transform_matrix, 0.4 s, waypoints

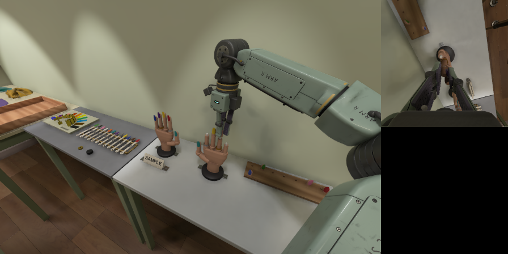R 670 143 1026, 0 0 -100, -94 34 0, 14. Base. Camera 235 41 1319, 75 39 -54, 46 -89 0
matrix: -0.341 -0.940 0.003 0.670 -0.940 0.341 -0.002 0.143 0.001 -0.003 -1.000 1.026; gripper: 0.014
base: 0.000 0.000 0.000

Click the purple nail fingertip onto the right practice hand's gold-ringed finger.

matrix: -0.323 -0.946 -0.006 0.670 -0.946 0.323 0.003 0.143 -0.001 0.006 -1.000 1.008; gripper: 0.000
